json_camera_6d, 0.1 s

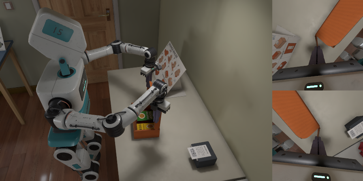R 116 172 1210, 0 74 67, 78 42 -46, 2. L 86 -37 1441, -1 74 67, -66 50 -56, 2. Base. Camera 1156, -2 -74 -67
{"right": {"position": [0.116, 0.172, 1.210], "rotation": [0.620, -0.525, 0.583, 0.785, 0.417, -0.459], "gripper": 0.002}, "left": {"position": [0.086, -0.037, 1.441], "rotation": [0.754, 0.443, -0.485, -0.657, 0.503, -0.562], "gripper": 0.002}, "base": [0.000, 0.000, 0.000]}

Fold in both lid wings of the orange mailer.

{"right": {"position": [0.109, 0.167, 1.216], "rotation": [0.741, -0.447, 0.501, 0.672, 0.500, -0.547], "gripper": 0.000}, "left": {"position": [0.081, -0.032, 1.436], "rotation": [0.847, 0.360, -0.390, -0.531, 0.561, -0.635], "gripper": 0.000}, "base": [0.000, 0.000, 0.000]}
